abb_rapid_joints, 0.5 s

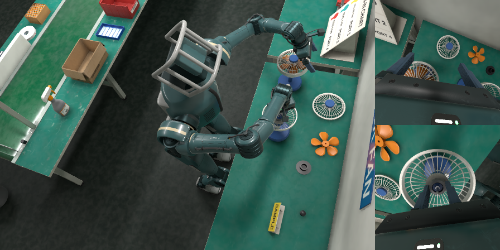R joints 110 -2 -109 86 -68 73 136, 404 84 170, 0 0 -100, -81 -59 0, 38. L joints 58 61 -30 114 -116 102 41, 489 349 275, 50 6 -86, 11 -99 0, 110. Torso joints 384. Base. Camera 466 -595 1463, -32 36 -88, 92 34 -20
T_ROB_R: MoveAbsJ [109.7,-1.9,-108.5,86.3,-68.3,73.2,135.8], vmax, fine, tool0;
T_ROB_R: g_MoveTo 38.1;
T_ROB_L: MoveAbsJ [57.7,61.4,-30.4,114.2,-115.7,102.3,41.2], vmax, fine, tool0;
T_ROB_L: g_MoveTo 110.0;
Set_torso [384.0];
Set_base [0.0,0.0,0.0];

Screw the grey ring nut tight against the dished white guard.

T_ROB_R: MoveAbsJ [112.3,-3.1,-111.4,86.1,-65.0,70.8,165.2], vmax, fine, tool0;
T_ROB_R: g_MoveTo 29.2;
